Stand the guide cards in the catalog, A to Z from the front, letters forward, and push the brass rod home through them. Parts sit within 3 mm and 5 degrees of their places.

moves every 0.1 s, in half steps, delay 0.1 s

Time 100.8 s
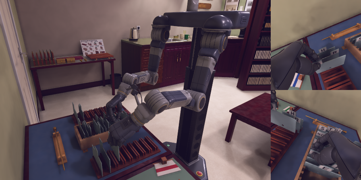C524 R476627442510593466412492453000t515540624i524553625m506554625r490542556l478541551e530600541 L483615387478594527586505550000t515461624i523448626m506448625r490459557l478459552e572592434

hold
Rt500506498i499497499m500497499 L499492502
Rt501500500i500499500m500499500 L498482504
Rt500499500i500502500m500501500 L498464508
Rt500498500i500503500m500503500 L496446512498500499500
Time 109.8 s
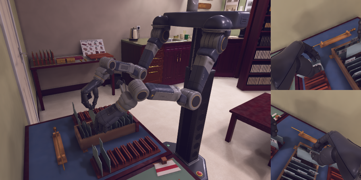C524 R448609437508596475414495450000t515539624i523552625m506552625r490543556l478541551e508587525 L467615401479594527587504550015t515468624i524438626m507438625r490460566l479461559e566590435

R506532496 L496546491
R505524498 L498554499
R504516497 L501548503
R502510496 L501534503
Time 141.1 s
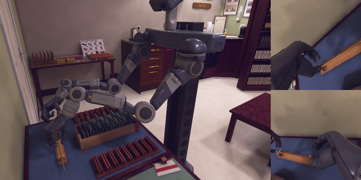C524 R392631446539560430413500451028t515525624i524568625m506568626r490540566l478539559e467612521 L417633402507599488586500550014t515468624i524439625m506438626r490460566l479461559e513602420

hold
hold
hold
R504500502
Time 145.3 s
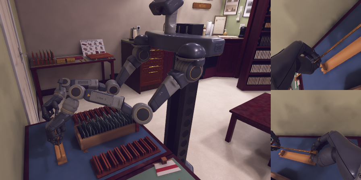C524 R392623446545559432414508450008t515534624i524558625m506558625r490543556l478542551e462610520 L418625402512597479587500550000t515456623i524449624m506450624r490457556l478458551e508599420

R532442516504504493500 L522444513492506494500
R556464530503510495500 L535466520493512496500
R575480537503516495500 L547482523495516497500
R583486539503518495500 L553488524495518497500t502485494
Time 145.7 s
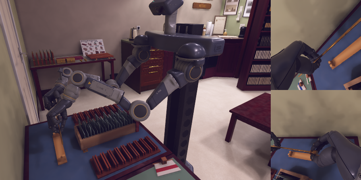C524 R400612451544558431412515456008t515534624i524558625m506558625r490543556l478542551e468616523 L423614405514595472590500544000t515456623i524449624m506450624r490457556l478458551e510601419

R590492540504518493500 L556494526495518497500
R590496540504518493500 L558498527495518497500
R590496538504516493500 L558500527495520497500
R593498537501516494500 L559500525493520496500e536528491
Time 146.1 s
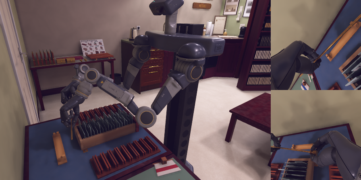C524 R419611460536558427407520470008t515534624i524557625m506558625r490543556l478542551e485626528 L435613411511593466595500531000t515455623i524449625m506450624r490457556l478458551e518609418

R594498536501518494500 L559500525493518496500
R591498532504518493500 L557498524495518497500
R577498525503514495500 L548498520496514498500
R558498518500508496500 L536500513496510498500
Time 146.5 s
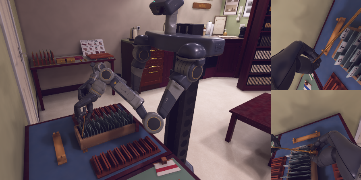C524 R440610468527557423404525485008t515534624i524557625m506558625r490543556l478542551e502631532 L449612416506591460599500516000t515455623i524449625m506450624r490457556l478458551e525615417

R531498509499504497500 L519500507498506499500
R510500503
hold
hold
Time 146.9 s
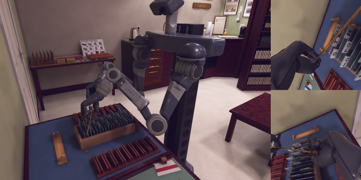C524 R444610469526557422404526487008t515534624i524558625m506558625r490543556l478542551e506632534 L451613417505591459599500513000t515455623i524449625m506450624r490457556l478458551e527616418

hold
hold
R502498501 B499501498
B495503492
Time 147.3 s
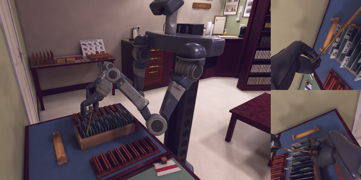C524 R444610469526557422404526487008t515534624i524558625m506558625r490543556l478542551e506632534 L451613417506591459599500513000t515455623i524449625m506450624r490457556l478458551e527616418

B490507484
B485512475
B480516467
B475519460
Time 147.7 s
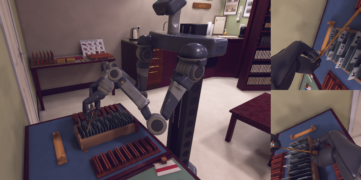C524 R451610478519557420404526496008t515534624i524558625m506558625r490543556l478542551e516632536 L453613426502591458600500504000t515455623i524449625m506450624r490457556l478458551e529616419

B471522453
B468526445
B464529439
B461532434
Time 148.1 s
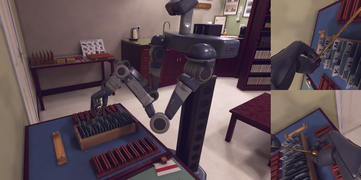C524 R467610493505557418404526513008t515534624i524558625m506558625r490543556l478542551e541632539 L461613442495591459599500487000t515455623i524449625m506450624r490457556l478458551e534616421

B459534430
B457536426
B455538423
B454539421
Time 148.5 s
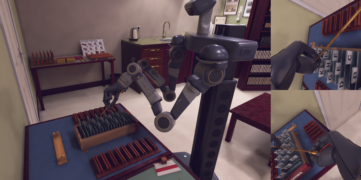C524 R490610507488557418409526532008t515534624i524558625m506558625r490543556l478542551e574632536 L472613458486591460594500467000t515455623i524449625m506450624r490457556l478458551e541616423

B454539420
B453539420
B454539421
B455538423
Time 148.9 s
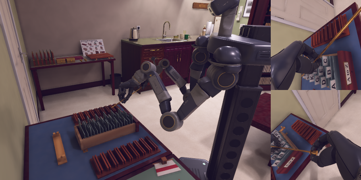C524 R520610517468557424419526553008t515534624i524558625m506558625r490543556l478542551e609632524 L491613473477591465583500445000t515455623i524449625m506450624r490457556l478458551e549616423

L502500496 B456536425
B458534428
B461533433
B463530438
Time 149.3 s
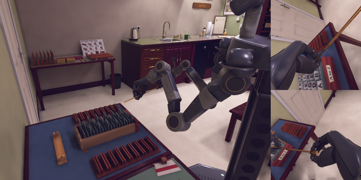C524 R548610519452557433433526570008t515534624i524558625m506558625r490543556l478542551e637632507 L511613483470591471569500427000t515455623i524449625m506450624r490457556l478458551e556616422

B466527444
B470524450
B475520457
B479516464
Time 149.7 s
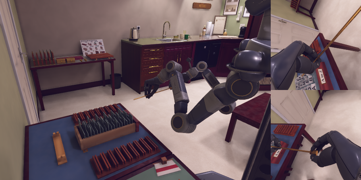C524 R570610516441557442446526580008t515534624i524558625m506558625r490543556l478542551e654632491 L527613487465591477555500417000t515455623i524449625m506450624r490457556l478458551e560616419

B483513472
B488509481
B494505489
hold
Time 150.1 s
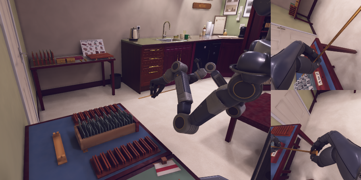C524 R577610515438557446451526583008t515534624i524558625m506558625r490543556l478542551e660632484 L532613488464591479551500414000t515455623i524449625m506450624r490457556l478458551e562616418

hold
hold
hold
hold
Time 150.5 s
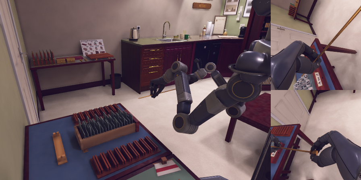C524 R576610516438557445450526583008t515534624i524558625m506558625r490543556l478542551e660632484 L532613489464591479551500414000t515455623i524449625m506450624r490457556l478458551e562616419

hold
hold
hold
R500516496 L500516496
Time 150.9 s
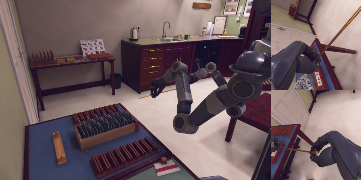C524 R576610515438557445451526583008t515534624i524558625m506558625r490543556l478542551e660632484 L532613489464591479551500414000t515455623i524449625m506450624r490457556l478458551e562616419

R499536493 L499536493499500502500
R499562488 L498560490
R499584488 L496582489
R498594486500502500500 L496594487
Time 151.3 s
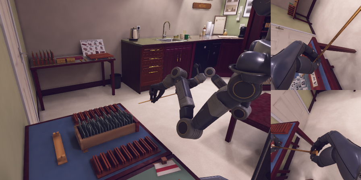C524 R576626513438557445451526583008t515534624i524558625m506558625r490543556l478542551e668632475 L531629487464591478551500414000t515455623i524449625m506450624r490457556l478458551e568622412

R496594485 L496594487
R491586482 L490588484502502501500
R485574481 L484574483
R480548481 L481546484
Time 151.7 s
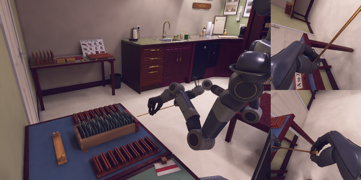C524 R573644510438557446451526583008t515534624i524558625m506558625r490543556l478542551e676630467 L528647483463591479550500414000t515455623i524449625m506450624r490457556l478458551e578628402

R479520485t500518493i498492497m500490495 L480520486
R487504491 L487504489500500500500
hold
hold
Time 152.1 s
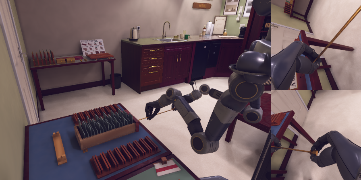C524 R570645508438557446451526583008t515534624i523557625m506558625r490543556l478542551e676630468 L526648482463591479550500413000t515455623i524449625m506450624r490457556l478458551e580628401

hold
hold
L500498500
hold
R502498501
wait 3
R497500496 L496498498
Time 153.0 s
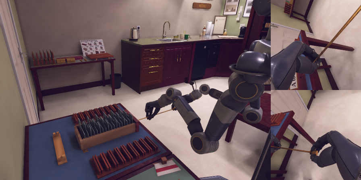C524 R570645508438557446451526583008t515534624i523557625m506558625r490543556l478542551e676631468 L525648482463591479550500413000t515455623i524449625m506450624r490457556l478458551e579628401

R494500495 L493498496
R492500494502500501500 L490498493
R491498491 L490500493
R489498490500500500500 L488500492
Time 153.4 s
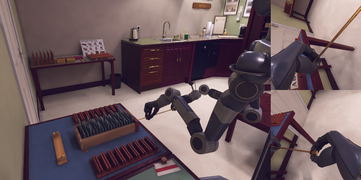C524 R568645507438557446451525584008t515534624i523557625m506558625r490543556l478542551e676631468 L523648481463591479550500413000t515455623i524449625m506450624r490457556l478458551e579628401

R488498492 L489498490
R488500492 L489498490
R489498490 L490498493
R493498492
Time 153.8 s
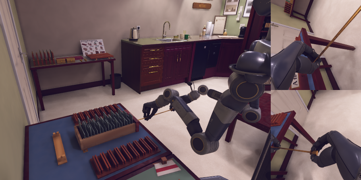C524 R566645506437557447452526584008t514534624i523557625m506557625r490543556l478542551e675631470 L521648479463591479550500413000t515455623i524449625m506450624r490457556l478458551e579628400

hold
R496500494 L499500497
hold
Rt502520492m499490494
R490498488502500501500t502521492i499492497m499489494 L497498496t501492497i499503499m500502498r500500502l501501501
R479498483t502522492 L494498495t500505500i501494500m500493500r500501504l501503503
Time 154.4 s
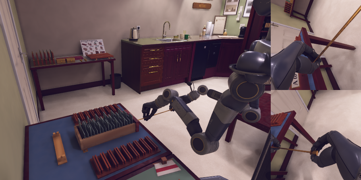C524 R566645506437557447452525584008t514534624i523557625m506557625r490543556l478542551e675631470 L520648479463591479550500413000t515455623i524449625m506450624r490457557l478458551e579628400

R472498479503498504500 L492500494t500514502i500488501m500486501r500501506l500502505
R471498477503498504500 L494498495t500515502i500489501r500501504l500501504
R470498476504498502500 L496486496m500492501
R470498476504500502500 L497472496i500497500r500500502l500500502
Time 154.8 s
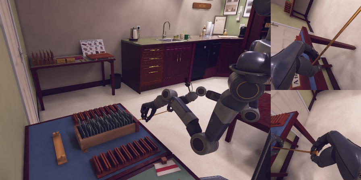C524 R560645503436557448452523585008t514534624i524557625m506557625r490543556l478542551e674631472 L519647478463591479550500414018t515469625i524437626m506436625r490459562l478460556e578628400

R470498476504500502500 L497460496
R471498477505498503500 L497454496r500500502l500500502
R473498478 L497458496r500500502
R476498481503500504500 L499466497l501500501
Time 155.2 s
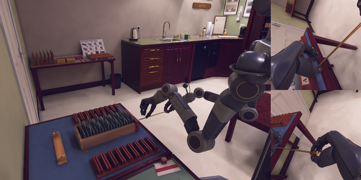C524 R555645499436558450451519585008t514534624i524557625m506557625r490543556l478542551e672632474 L518638478463591479550500413020t516471625i524436625m506436625r490459564l478460558e574626402

R483498485 L499482497r500501501l501500501
L499494497r500501501
R497498492500498500500 Le493496496
Rt504522492
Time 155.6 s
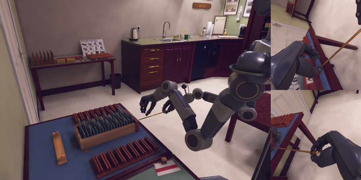C524 R553645498435558451451518585008t514534624i524557625m506557625r490543556l478542551e671632475 L518635478463591479550500413020t516471625i524436625m506436625r490460566l479460559e573626402

R498500495 L501500498
hold
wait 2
L502500496
hold
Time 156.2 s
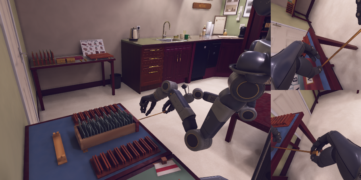C524 R553645498435558451451518585008t515534624i524557625m506557625r490543556l478542551e671632475 L518636478463591479550500413020t516471625i524436625m506436625r490460566l479460559e573626402

hold
hold
R486500488 L497484496
R474500480504498502500 L492466494
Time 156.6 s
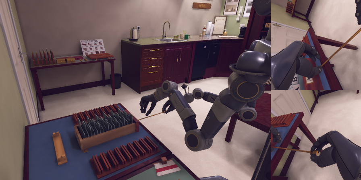C524 R552645498435558451451518585008t515534624i524557625m506557625r490543556l478542551e671632476 L518634477463591479550500414020t516471625i524436625m506436625r490460566l479460559e572625402

R461498474505498503500 L487440491
R454498471505500503500 L481416488
R452498467504500504500 L474406485
R453498465504498504500 L468406479
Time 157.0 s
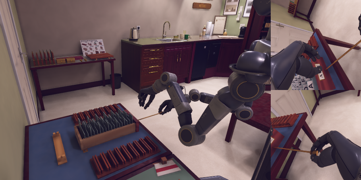C524 R544645493434558453451514586008t515534624i524557625m506557625r490543556l478542551e666632480 L514618475463591479550500413020t516471625i524436625m506436625r490460566l479460559e563620407

R452498467505498503500 L454414471
R452498467505500503500 L441426462
R453498468506500505500 L430444456
R453498465506498505500 L428460455
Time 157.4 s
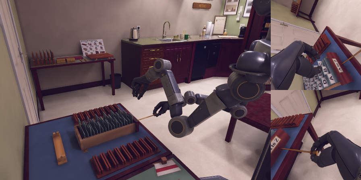C524 R533646487432559456451509587008t515534624i524557625m506557625r490543556l478542551e659631483 L499601467464591479550500413020t516471625i524436625m506436625r490460566l479460559e552611408

R453498465505498503500 L444474465
R453498468505500503500 L464484478
R460498473505500503500 L485492490
R469498478503498504500 L497498496
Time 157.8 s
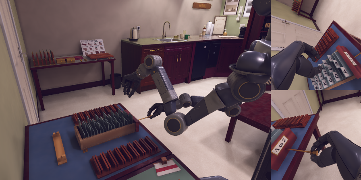C524 R524645482431559458451504587008t515534624i524557625m506557625r490543556l478542551e650630486 L492598463464591479550500413020t516471625i524436625m506436625r490460566l479460559e548607407

R481498484
hold
R496498494
hold
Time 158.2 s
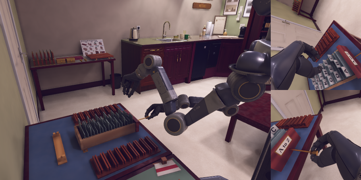C524 R523645481431558457450504587008t515534624i524557625m506557625r490543556l478542551e649630486 L492598463463591479550500414020t516471625i524436625m506436625r490460566l479460559e548607407

hold
hold
R487498489502500501500
R473498482
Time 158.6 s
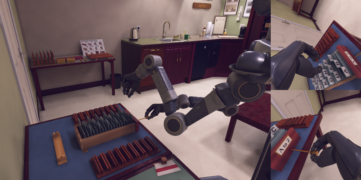C524 R522645480431559458451504587008t515534624i524557625m506557625r490543556l478542551e648629486 L492598463463591479550500414020t516471625i524436625m506436625r490460566l479460559e548608407

R463498475504498502500
R456498471
R455498469504500502500
R455498469504500502500
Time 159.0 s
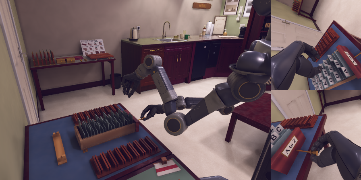C524 R512645475430559460450501587008t515534624i524557625m506557625r490543556l478542551e639627486 L492598463463591479550500414020t516471625i524436625m506436625r490460566l479460559e548608407

R453498468
R454498471502498501500
R460498473
R469498478
